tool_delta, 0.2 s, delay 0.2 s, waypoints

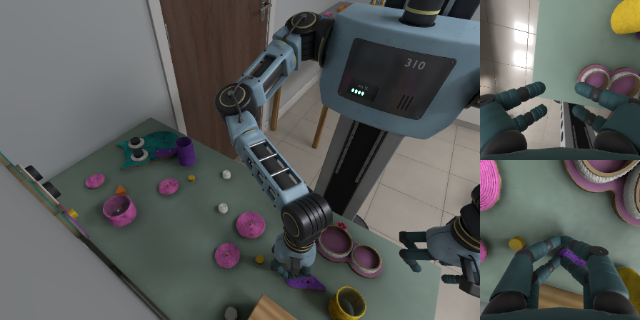R 113 597 227, -1 100 -1, 98 0 -18, 0, tips 19 -5 131, 19 7 131, -19 7 130, -19 -5 131. L 380 517 193, 0 100 0, -92 0 40, 35, tips 18 26 110, 19 -26 110, -19 -25 110, -19 26 110. Base. Camera 618, 0 72 70, 100 1 0

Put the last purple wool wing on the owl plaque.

R501505480499502476501t500502499i500495498m500498499r500503498 L501500500500500500499t500500500i500500501m500500500r500500500 B500500500
